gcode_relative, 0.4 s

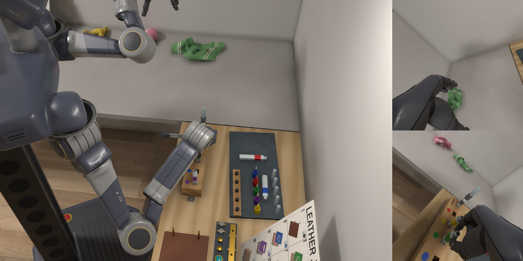R 441 -163 93, 5 2 -100, 52 85 5, 5, tips 16 33 124, 16 61 125, 7 45 63, -10 43 56, -22 42 51. L 477 263 381, 0 0 -100, -100 0 0, 96, tips 15 12 123, 21 -106 124, 4 -106 125, -13 -107 122, -28 -104 102. Base. Camera 97 -908 1041, 28 63 -72, 91 -40 0

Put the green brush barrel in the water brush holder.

T1 G91 G1 X0.0 Y0.0 Z0.0 A0.0 B0.0 C0.0 S10.1
T1 M100 (thumb) -1.2 -11.2 2.4
T1 M100 (index) -1.2 12.0 2.4
